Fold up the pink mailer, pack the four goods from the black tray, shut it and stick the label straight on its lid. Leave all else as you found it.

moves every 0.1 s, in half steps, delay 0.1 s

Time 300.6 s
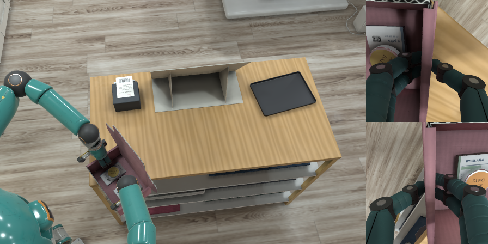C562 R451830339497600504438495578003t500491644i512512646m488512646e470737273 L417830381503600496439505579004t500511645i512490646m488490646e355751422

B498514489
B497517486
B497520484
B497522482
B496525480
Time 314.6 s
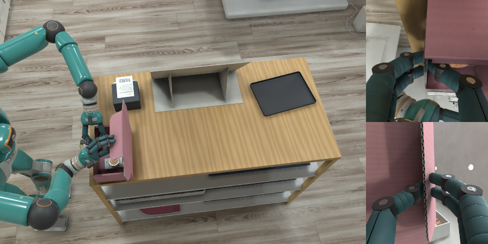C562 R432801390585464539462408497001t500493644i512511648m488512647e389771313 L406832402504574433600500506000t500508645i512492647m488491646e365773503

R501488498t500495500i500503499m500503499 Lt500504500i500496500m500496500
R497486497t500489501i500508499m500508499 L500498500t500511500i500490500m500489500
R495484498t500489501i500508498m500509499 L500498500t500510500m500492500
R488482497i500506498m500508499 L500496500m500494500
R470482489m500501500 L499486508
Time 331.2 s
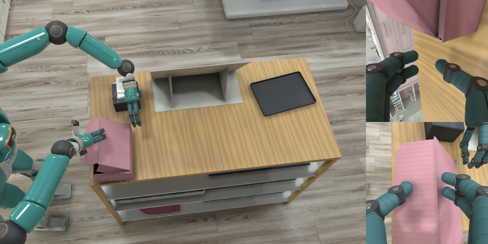C562 R412803397520576561595469508040t500471646i512528647m488529646e378745292 L452825419516556419501582557023t500521645i512480647m488480646e376758488

L502550437495500511500
R500500500 L498540451497500507500
L498530466
L499514482
L500504496500498500500
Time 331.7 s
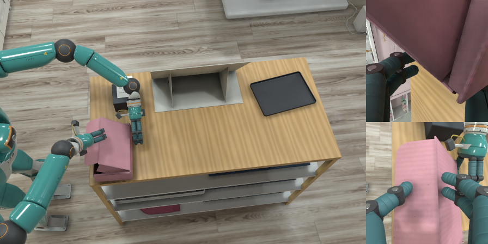C562 R412803397520576561595469508040t500471645i512528647m488529646e378745291 L452836406511554417493584554023t500521645i512480647m488480646e382770475

Rt500499501
hold
L496500500
R502504501501500498500 L487500499
R502508501500500496500 L481500498
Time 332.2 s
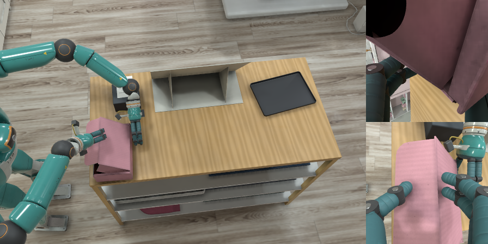C562 R412803397520576562595469508041t500470646i512528647m488529646e378745291 L451836405511554417493584554023t500521645i512480647m488480646e382770476

R502514501500500496500 L483500499
R504518502501498494500t500501500e501498503 L487500501
R511524500501500492500e503504503
R517524501500500491500m500499501
R519528502500500491500
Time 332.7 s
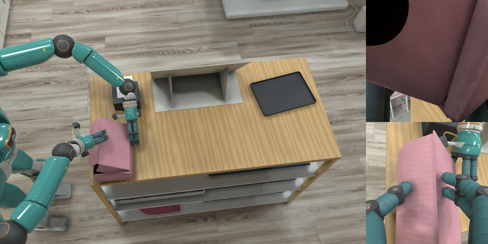C562 R414807398524575562593463508041t500470646i512528647m488529646e378746292 L448836405512554417493584554023t500521645i512480647m488480646e381768479

R519528502501500494500
R515526500500500500500m500498500
R509524500 Li500501500
R500524500
R492524499501500498500t500502500
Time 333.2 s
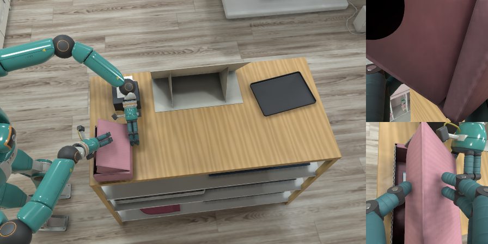C562 R417813398526574562592461508041t500470646i512528647m488528647e380750293 L448836405512554417493584554024t500521645i512480647m488480646e381768479

R490524498
R489522500m500497500
R487522499t500504499e502504501
R487520499t500504499i500499500m500497500
Rt500506498i500497499m500495498
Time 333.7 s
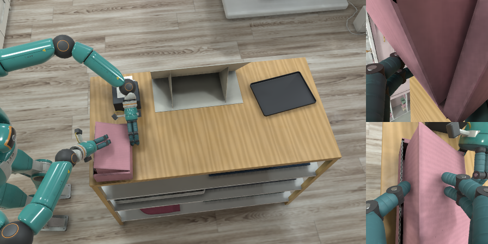C562 R414818398527573563591460508045t500468646i512528647m488533647e380752292 L448836405511554417492584554023t500521645i512480647m488480646e381768479

Rt500508498i500495499m500492498
hold
hold
R498502499
R490504498499502508500 L498500499
R480506495498502514500t500506499
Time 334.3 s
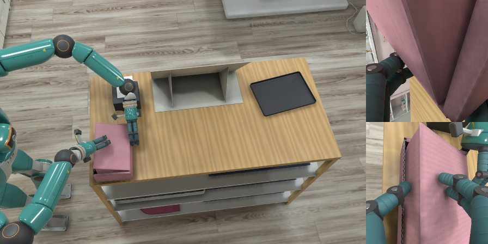C562 R413819398527573562591460508043t500469646i512523646m488535647e380752292 L448836405511554417493584554024t500521645i512480647m488480646e381768479

R477516496498500514500 L502500501500498500500
R484526497500500511500 L504500502
R490532498 L504500502
R494532499500500504500m500493499
R496522500
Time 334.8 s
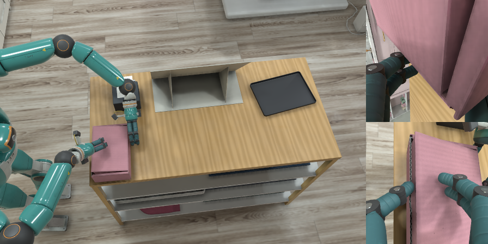C562 R409823397521576562594468508037t500473645i512523646m488533647e380754292 L448836405512554417492584554023t500521645i512480647m488480646e381768479

R498516499t500499500i500502500m500495500
Ri500501500
Rt500498501m500496500
hold
Rt500499501
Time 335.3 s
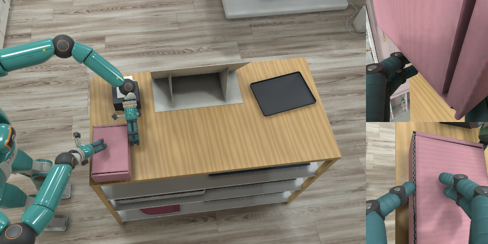C562 R408825397520575562594468508037t500474644i512524646m488532646e381756292 L448836405512554417492584554023t500521645i512480647m488480646e381768479

Ri500501500
hold
R499492497t500505499i500497500m500493499 L506490507t500504500i500497500m500497500
R496468494t500509498i500494499m500490499 L512470523
R502448481501496503500i500494499 L513450539m500497500
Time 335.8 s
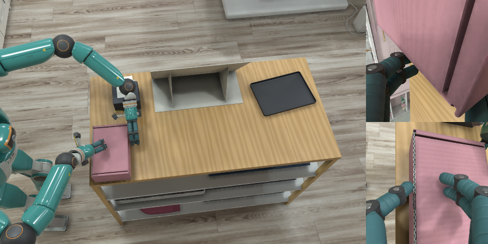C562 R408825397520576562595469508037t500473645i512525646m488530646e380756292 L449835406512554417492584554024t500521645i512480647m488480646e381768479

R514444458504490502500t500508498i500493499m500492499 L506438551
R531454441507486503500t500507498i500493499m500493499 L497434560
R543468429511482505500t500500502i500498501m500497501e463544440 L489432563
R550480422513478506500t500499503i500499502m500498502e468574444 L483436567498500499500
R557482412515474507500t500499503m500498502 L475444581494498499500
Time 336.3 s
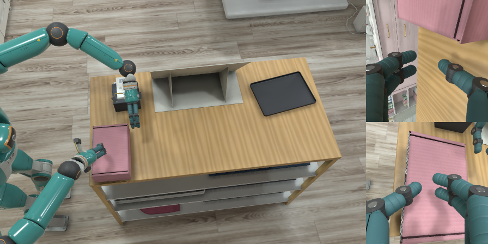C562 R414813385512573567594470515016t500484643i512515645m488518645e373755281 L449819420512554417492584554030t500524645i512477647m488477647e376757487

R558482410515472505500t500503499i500497499m500497499 L465460594491498500500
R540484441512480503500t500513495i500490496m500490496 L473476565492498499500
R513496480t500500501i500501500m500499500 L489496524
Rt500497501i500503501
hold
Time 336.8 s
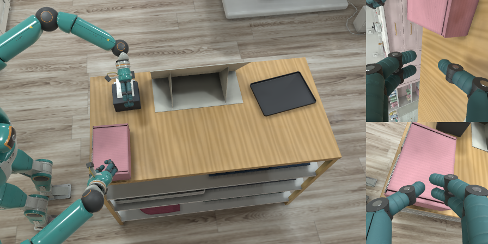C562 R424808367497566575591472529005t500489643i512511644m488512645e369766275 L443810437515550415492587549030t500525645i512477647m488477647e366753500

Rt500497501i500502501
R500500500 L500500500
R513496480504494502500 L489500526496498498500
R534488447508486501500 L470498561490496498500
R543484434512482503500 L456498590486494498500
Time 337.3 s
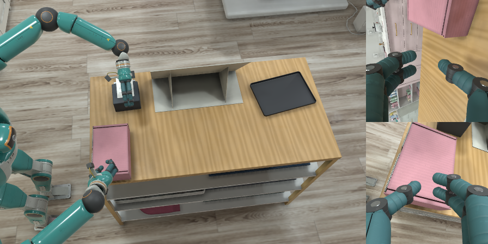C562 R425808366495565576591471530016t500483646i512516646m488516647e369766275 L443809439515549414492587548030t500525645i512477647m488477647e365753501

R541484437511482505500 L450498602484494497500
R528492458507486503500 L448500606485494495500
R513498482 L448502606485494495500
L449506604482494496500
R499500502 L449514604482494496500e468520523
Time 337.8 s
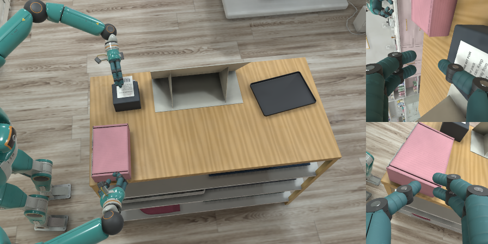C562 R434805353484558580587470539016t500483646i512516646m488516647e373770280 L430809466522536409493593535030t500525645i512477647m488477647e349756516

L452520603484496497500
L452522603484496497500
L454522593486494498500
L460518581488494497500
L474512552493498497500
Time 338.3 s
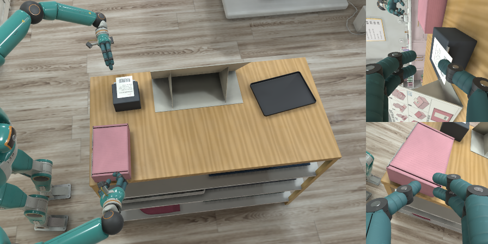C562 R434805353484559579587471539016t500483646i512516646m488516647e373770280 L417813494528521406494598520030t500525645i512477647m488477647e342764521

L491506520496500498500
L499502502
hold
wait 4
R499500502
hold
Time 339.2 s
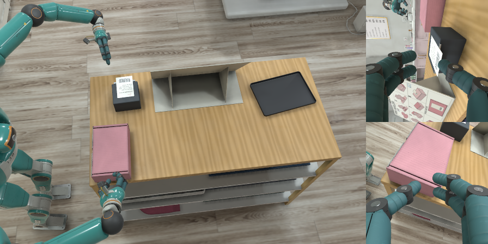C562 R434805353484559579587470539016t500483646i512516646m488516647e373770280 L414815501529517406495599517030t500525645i512477647m488477647e342768521

hold
hold
B500503497
B499509488
B499517477
B499525468
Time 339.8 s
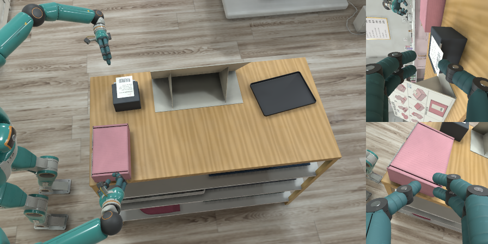C562 R433805352485559580588470538016t500483646i512516646m488516647e371770280 L415815500528517406495598517030t500525645i512477647m488477647e343768522

B499529464
B498528464
B498524469
B499517477
B500508488
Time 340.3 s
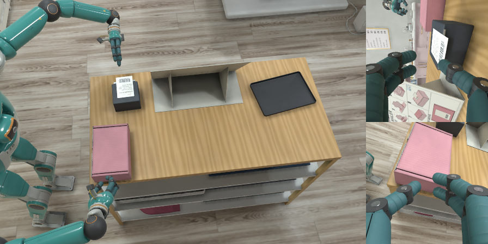C562 R426805350495559581592470527016t500483646i512516646m488516647e356770285 L427815499516517403498599517030t500525645i512477647m488477647e359768528

hold
hold
hold
hold
hold
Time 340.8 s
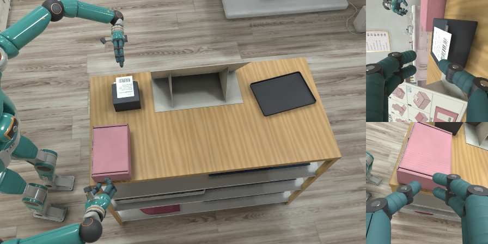C562 R425805348497559581592470525016t500483646i512516646m488516647e354770286 L429815497514517402498598517030t500525645i512477647m488477647e362768529

hold
hold
L500524500t500496500i500505500m500505500
L502550496
L502558486t500496500i500505500m500505500
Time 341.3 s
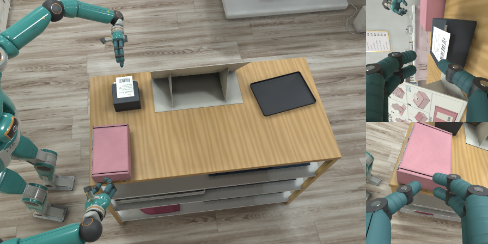C562 R425805348497559581592470525016t500483646i512516646m488516647e354770286 L429817497514517403498598517029t500524645i512478647m488478647e362769529

L503550473t500496500i500505500m500505500
L506532461t500496500i500505500m500505500
L508516453t500496500i500505500m500505500
L506506457t500496501i500505500m500505500
L505504465t500496501i500505500m500505500
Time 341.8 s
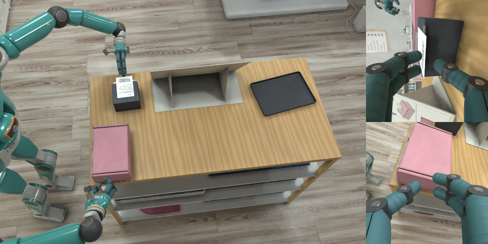C562 R425805348497559581592470525016t500483646i512516646m488516647e354770286 L431828489514517402498599517015t500517645i512486647m488485647e365775526

L505500480t500496500i500505500m500505500
Lt500494500i500506500m500505500
L500500500t500494500i500506500m500505500
Lt500495500i500501500m500501500
Lt500495500i500500499
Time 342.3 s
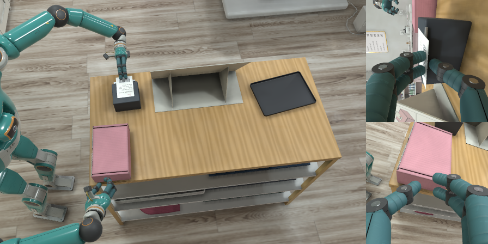C562 R425805348497559581592470525016t500483646i512516646m488516647e354770286 L432828484514517402498599517002t500511646i512491647m488491647e365774526

Lt500498498i500505498m500504498
Lt500495497i500508497m500507497
Lt500492495i500511496m500510496
hold
Lt500492496
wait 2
L500494500
L500486500
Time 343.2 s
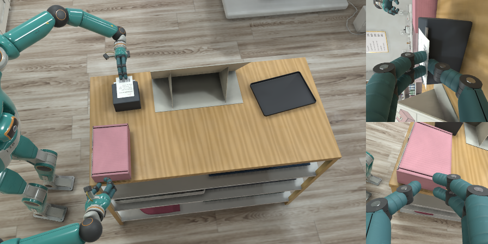C562 R425805348497559581592470525016t500483646i512516646m488516647e354770286 L432828484514517402498599517000t500507644i512493647m488493646e365774526

L499472497
L500462496
L501450498
L500444500497500501500e485462509
L500442500496498500500e488462508
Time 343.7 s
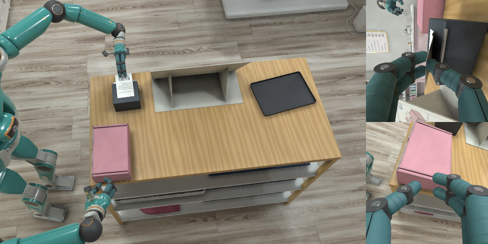C562 R425805348497559581592470525016t500483646i512516646m488516647e354770286 L432820483514517402498598517000t500506644i512494647m488493646e362768528

L501446494e483468510
L497454472496488498500e465462519
L489466447496476498500
L484480427498468499500
L481492415498462499500
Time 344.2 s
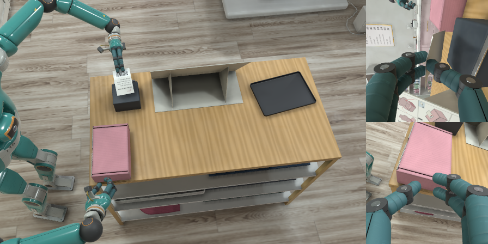C562 R425805348497559581592471525016t500483646i512516646m488516647e354770286 L431806477523514404497599514000t500506644i512494647m488493646e354757533

L481500410500460500500
L481504415500462500500
L484504429500468500500
L488504444502476501500
L489502451502480501500
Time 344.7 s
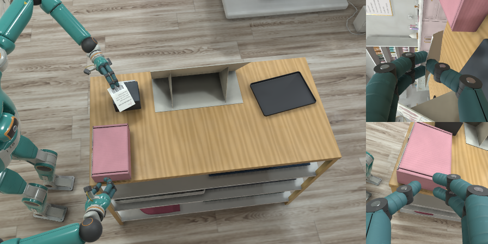C562 R425805348497559581592470525016t500483646i512516646m488516647e354770286 L427806456554513417493599511000t500506644i512494647m488494646e345753537

L489502451500480500500
L491502452500480500500
L493500453501478498500
L491500452501478498500e538514484
L490502449500476500500e553512474
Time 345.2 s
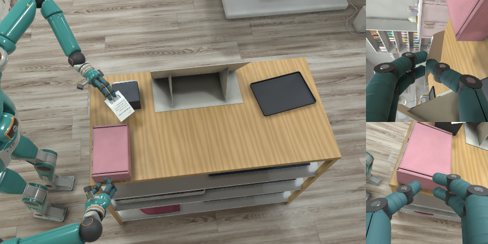C562 R425805348497559581592470525016t500483646i512516646m488516647e354770286 L424806442569513429491599509000t500506644i512494647m488494646e349756536

L491502432500470500500e582524453
L487504415500464500500e610548425
L484504409502460501500e626564390
L484506409502458501500e626576361
L483504407501458498500e606594341
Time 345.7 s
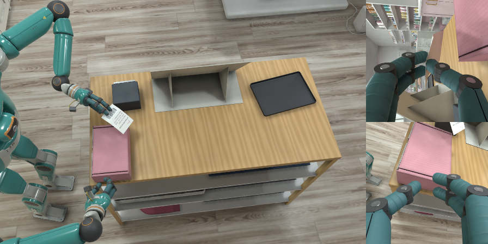C562 R425805348497559581592471525016t500483646i512516646m488516647e354770286 L421807424587514452488599506000t500506644i512494647m488494646e373766519

L483504405501458498500e569630336
L484506408500458500500t500493497i500509496e531644337
L486510413498460499500e501634341
L486508419499464497500e471624358
L485510430499470497500e441628382
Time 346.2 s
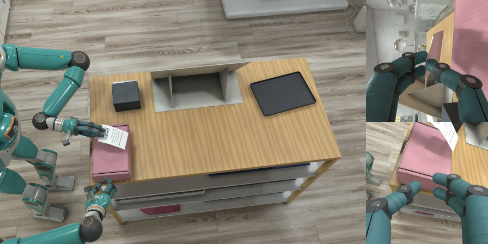C562 R425805348497559581592471525016t500483646i512516646m488516647e354770286 L417808400598514487486599502000t500506644i512494647m488494646e388798476

L489508447500476500500e433604409
L492506464500482500500e449564433
L497502481e474528464
hold
L501500498
